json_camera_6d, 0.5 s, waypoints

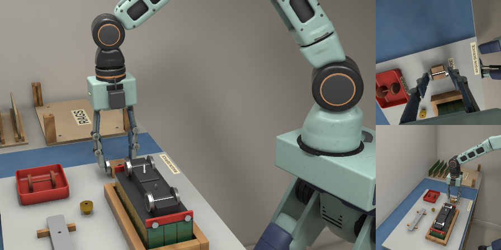R -160 67 1178, 1 93 37, 93 -15 33, 59. Base. Camera 568, 0 -93 -37
{"arm": {"position": [-0.160, 0.067, 1.178], "rotation": [-0.363, -0.344, 0.866, 0.932, -0.148, 0.331], "gripper": 0.059}, "base": [0.000, 0.000, 0.000]}

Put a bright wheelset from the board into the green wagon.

{"arm": {"position": [-0.160, 0.055, 1.173], "rotation": [-0.363, -0.345, 0.866, 0.932, -0.147, 0.332], "gripper": 0.049}, "base": [0.000, 0.000, 0.000]}
